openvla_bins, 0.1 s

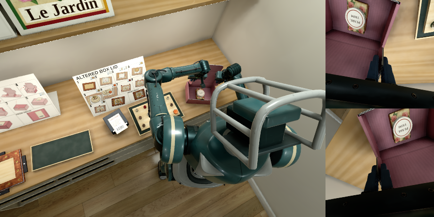R 380 -182 1104, -6 15 99, -99 -14 -4, 8. L 203 -195 1092, -10 14 98, -99 -1 -10, 8. Base. Camera 1063, 9 -40 -91

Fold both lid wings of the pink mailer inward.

131 128 128 130 122 115 33 125 128 128 128 134 140 33 128 128 128
